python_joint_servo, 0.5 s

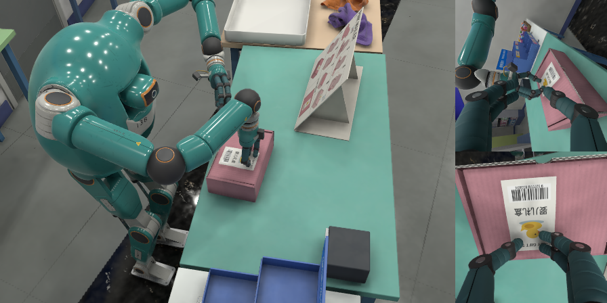R joints 89 33 -70 85 82 -89 -18, 485 -21 94, 0 0 -100, 2 100 1, 25, tips 0 -22 145, 12 20 147, -12 20 146. L joints 34 82 -45 139 62 -5 16, 369 93 186, 41 -87 -28, -28 17 -94, 39, tips 0 29 146, 12 -28 147, -12 -28 146. Torso joints 469. Base. Camera 742 -883 1139, -24 62 -75, 96 29 -6
right.servo_j([1.548, 0.569, -1.220, 1.491, 1.430, -1.555, -0.321])
right.gripper.move(0.025)
right.move_thumb(0.000, -0.022, 0.145)
right.move_index(0.012, 0.020, 0.147)
right.move_middle(-0.012, 0.020, 0.146)
left.servo_j([0.598, 1.438, -0.794, 2.423, 1.074, -0.095, 0.287])
left.gripper.move(0.039)
left.move_thumb(0.000, 0.029, 0.146)
left.move_index(0.012, -0.028, 0.147)
left.move_middle(-0.012, -0.028, 0.146)
torso.move(0.469)
base.move(0.000, 0.000, 0.000)

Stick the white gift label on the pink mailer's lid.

right.servo_j([1.550, 0.567, -1.219, 1.482, 1.435, -1.560, -0.327])
right.gripper.move(0.027)
right.move_thumb(0.000, -0.022, 0.146)
right.move_middle(-0.012, 0.024, 0.148)
left.servo_j([0.643, 1.504, -0.834, 2.435, 1.106, -0.065, 0.281])
left.gripper.move(0.040)
